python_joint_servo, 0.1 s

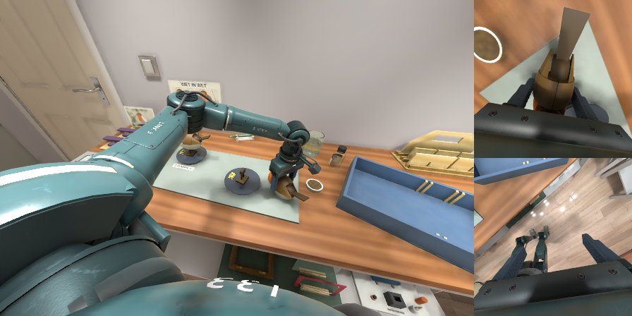R joints -17 119 41 111 -57 98 -142, 354 -325 319, 0 0 -100, 0 -100 0, 110. L joints 93 31 -106 85 -86 76 -62, 516 150 55, 0 1 -100, -90 44 0, 71. Torso joints 466. Base. Head 36 39. Camera 99 50 491, 63 46 -62, 59 -81 0
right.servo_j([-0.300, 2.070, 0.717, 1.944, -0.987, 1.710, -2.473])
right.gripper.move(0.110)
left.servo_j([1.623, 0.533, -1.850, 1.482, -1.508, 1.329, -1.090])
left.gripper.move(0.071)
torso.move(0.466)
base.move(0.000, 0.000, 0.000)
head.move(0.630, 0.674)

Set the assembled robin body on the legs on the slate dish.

right.servo_j([-0.298, 2.068, 0.717, 1.946, -0.987, 1.711, -2.473])
left.servo_j([1.646, 0.554, -1.843, 1.503, -1.497, 1.350, -1.075])
left.gripper.move(0.059)
